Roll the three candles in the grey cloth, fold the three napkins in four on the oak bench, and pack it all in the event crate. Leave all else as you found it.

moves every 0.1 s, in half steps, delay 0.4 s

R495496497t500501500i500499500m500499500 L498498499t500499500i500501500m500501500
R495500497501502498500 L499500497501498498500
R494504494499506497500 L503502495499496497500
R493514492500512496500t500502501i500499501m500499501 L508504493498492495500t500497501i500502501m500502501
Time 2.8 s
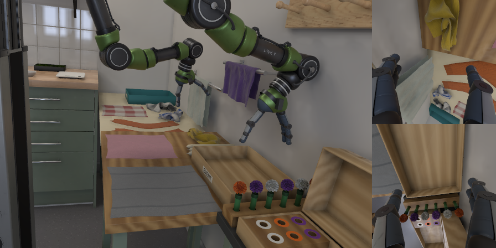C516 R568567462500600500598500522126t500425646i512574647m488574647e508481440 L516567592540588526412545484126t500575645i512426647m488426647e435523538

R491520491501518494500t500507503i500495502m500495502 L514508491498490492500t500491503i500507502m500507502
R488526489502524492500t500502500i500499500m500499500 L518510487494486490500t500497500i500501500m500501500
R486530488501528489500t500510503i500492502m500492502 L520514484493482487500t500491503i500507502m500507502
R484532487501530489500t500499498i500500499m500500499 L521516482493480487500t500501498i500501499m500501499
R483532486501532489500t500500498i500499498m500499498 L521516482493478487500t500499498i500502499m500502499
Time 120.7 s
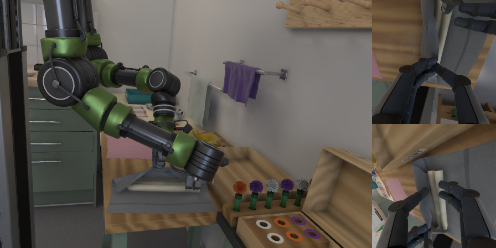C516 R514599450498581559504559419017t500483645i512517647m488516647e438528412 L489590451497599514519514403000t500504645i512497647m488499646e418528512

R496500516
R496500516503500499500
R497500514
R497500514
R497500514500502500500i500499500
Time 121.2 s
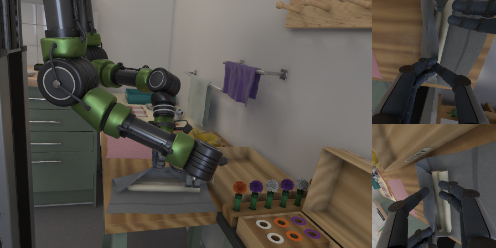C516 R514599453498580560503560420017t500483645i512517647m488516647e438528413 L489590451497599514519514403000t500504645i512497647m488499646e418528512

R497502514
R497502514
R497502514
R497502514
R497504514
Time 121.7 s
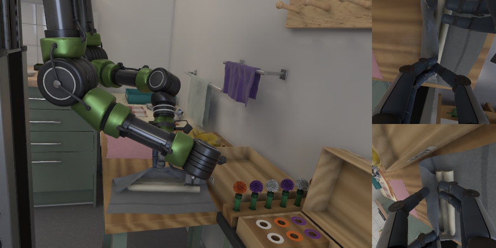C516 R514600456499579561503561421017t500483645i512517647m488516647e438529413 L489590451497599514519514403000t500504645i512497647m488499646e418528512

R497504514
R497504514
R496504512
R498502508
hold
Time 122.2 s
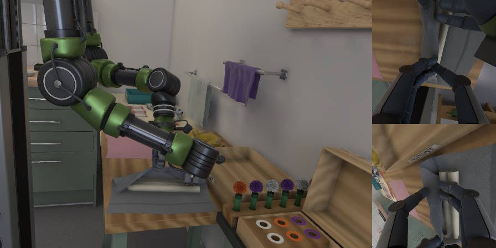C516 R514601459499579561503561421017t500483645i512516647m488516647e437529413 L489590451497599514519514403000t500504645i512497647m488499646e418528512

hold
R497498501
hold
R496498503497500501500
R497498505484498500500
R496500507477498501500t500501500i500499500m500499500
R497500505479500500500t500506498i500495499m500496499
R496502503t500511496i500491497m500492497
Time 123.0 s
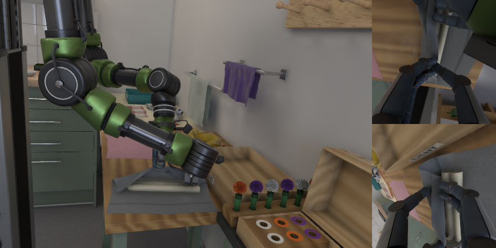C516 R513601461499579561503561421017t500483645i512516647m488516647e438529413 L489590451497599514519514403000t500504645i512497647m488499646e418528512

R498502499t500516493i500487495m500487495
R499502497t500513494i500489496m500489496
R498502495m500492497
R498502495t500507497i500494498
R498502495m500493498
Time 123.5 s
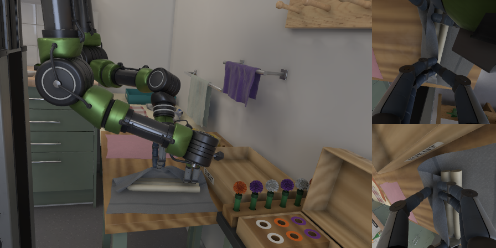C516 R513602461498586552503552415008t500488644i512512646m488513646e436529414 L489590451497599514519514403000t500504645i512497647m488499646e418528512

Ri500494498
R497500496t500508497i500493498
R497500496
Ri500493497m500493497
R498500499t500509496i500492497m500492497
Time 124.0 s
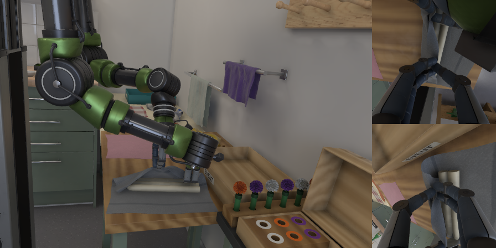C516 R513602460498586552503552414000t500494641i512506644m488507644e436529414 L489590451497599514519514403000t500504645i512497647m488499646e418528512

hold
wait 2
Rt500510496
R498494499
R498490499m500491496
R498488499t500510495i500491496
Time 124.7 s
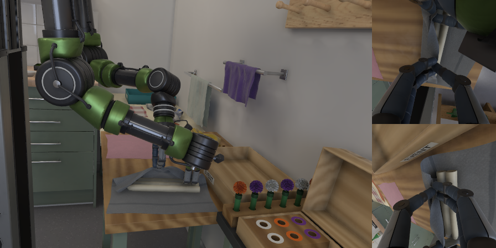C516 R513603459498586552503552414000t500494642i512506645m488507645e436529413 L489590451497599514519514403000t500504645i512497647m488499646e418528512

R498486499
R499484497
R500482496
R498482495
R499482493
R500484491
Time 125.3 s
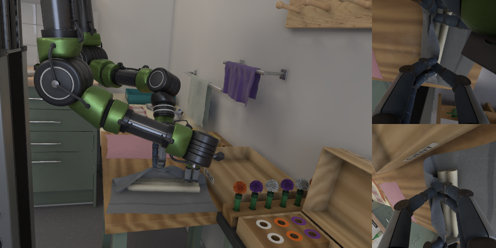C516 R513601459498586552502552414000t500495642i512506645m488507645e435529413 L489590451497599514519514403000t500504645i512497647m488499646e418528512

R501486489
R501486489
R501486489
R499488488
R500490487
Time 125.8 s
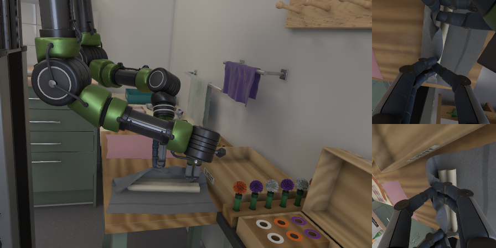C516 R514597457498586552502552414000t500495642i512506645m488507645e434529413 L489590451497599514519514403000t500504645i512497647m488499646e418528512

R500492487
R499494486
R499494486
R500494484
R499494486
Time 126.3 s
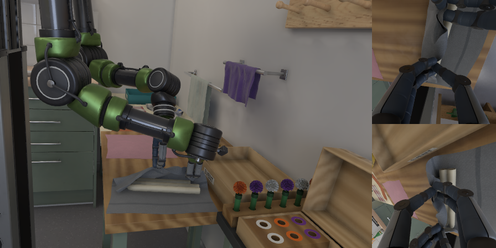C516 R514595455498586552502552414000t500495642i512506645m488507645e434529413 L489590451497599514519514403000t500504645i512497647m488499646e418528512

R499496488
hold
R497498496
R498498499
hold
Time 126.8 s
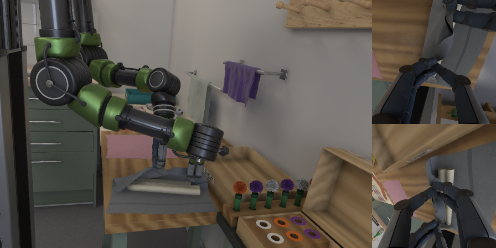C516 R515594451498586552503552415000t500495642i512506645m488507645e434529413 L489590451497599514519514403000t500504645i512497647m488499646e418528512

hold
R498500499 L498502499
R497502496 L500504496
R499504493 L500506491
R498504490 L499508488
R499506488 L500512487
R499508486 L500514484
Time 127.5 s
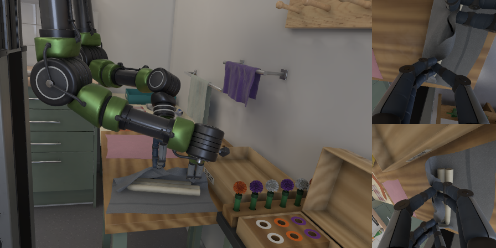C516 R515594450498586552503552414000t500495642i512506645m488507645e434529413 L489591451497599514519514403000t500504645i512497647m488499646e418528512

R500510487 L501514485
R500512487 L500516484
R500512487 L500518487
R498512487 L500518487
R497512489 L499518488
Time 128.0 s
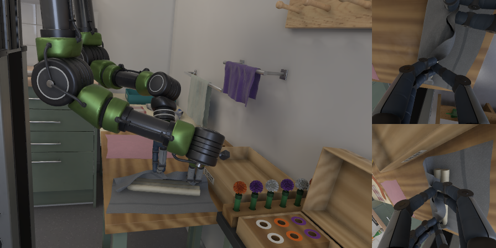C516 R515596448498585552503552415000t500495642i512506645m488507645e435529413 L490593448497599514519514403000t500504645i512497647m488499646e420527510

R497512489 L498518487
R498512490 L498520487
R498514490 L497520489
R498514492 L498520492
R499512493 L499516493
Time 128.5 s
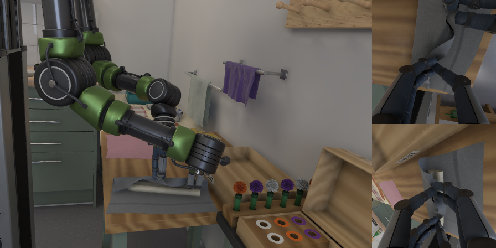C516 R515599445498585552503552415000t500495642i512506645m488507645e436529412 L490597445497599514519514403000t500504645i512497647m488499646e422526508

R498508495 L498512495
R499506497 L499508497
L498506499
hold
hold
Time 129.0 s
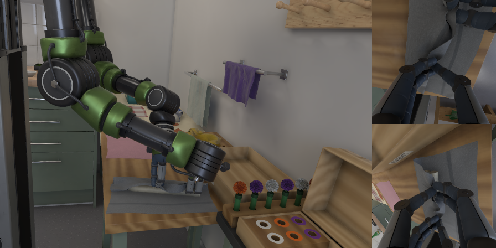C516 R515602443498585552503552415000t500495642i512506645m488507645e438528412 L490602442497599514519514403000t500504645i512497647m488499646e424526506

hold
Lt500483491
Rt500506498i500494498m500494498 Lt500489494i500509495m500507496
Rt500498501i500501500m500499500 Lt500499498i500500498m500498499
Rt500493503i500505502m500504502 Lt500507500i500493499m500491500
Rt500492503 Lt500508501i500492500m500492500
Rm500504501
Ri500502500 Li500497501
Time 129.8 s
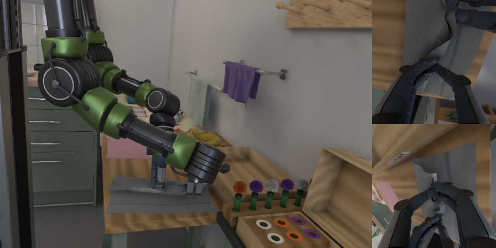C516 R515603442498586552503552414000t500495643i512506645m488507645e439528412 L490603442497599514519514403000t500504645i512497647m488499647e424526506

hold
Rt500498500i500503500m500503500 Lt500503500i500497500m500497500
R498498499 Lm500497500
Rt500497500i500504500m500504500 L497496501t500503500i500497500m500496500
R498496495t500497500i500504500m500503500 L496492503t500503500i500497500m500496500
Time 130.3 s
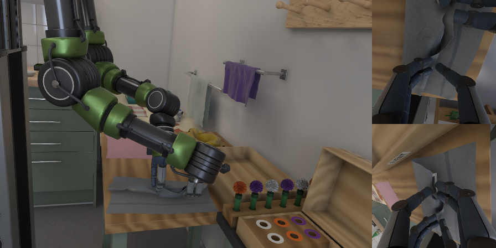C516 R515603442498586552503552414007t500487646i512511647m488511647e439528412 L490603442497599514519514403005t500512646i512489647m488490647e424526506

R498492492t500496500m500503500 L498488504t500504500i500497500m500496500
R498486487i500503500m500503500 L497484505t500503500i500497500
R499484486 L497482505
R499488488 L497486505
R498492495 L498492504
hold
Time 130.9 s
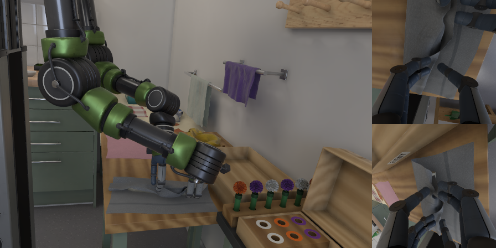C516 R515602441498586552503552415016t500483646i512516647m488516647e439528412 L490602442497599514519514403014t500516646i512485647m488485647e424526506

hold
hold
R498496499498500499500 L498496504496500500500
R498494495496498498500t500499500 L496492507490502497500t500498500i500501500m500501500
R499490488494498499500 L498486512482502495500t500499500
